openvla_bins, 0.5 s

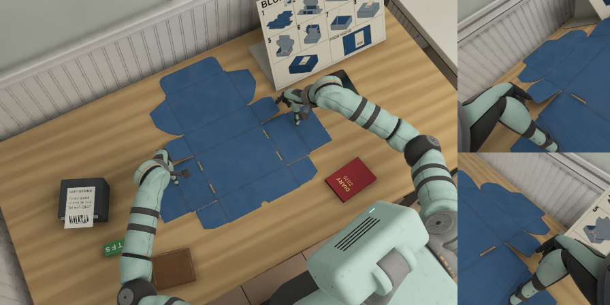R 175 -123 1458, -14 56 81, -60 -70 38, 59, tips 13 -11 103, 10 86 104, 5 37 62. L -165 43 1390, 25 37 89, 31 84 -44, 60, tips 13 11 103, 9 -88 104, 5 -37 62. Base. Camera 1323, -2 -41 -91

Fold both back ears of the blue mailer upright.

105 127 97 128 128 128 192 128 128 128 131 130 127 128 128 128 149 106 106 128 128 128 191 128 128 128 130 128 128 128 128 128 128 128 128
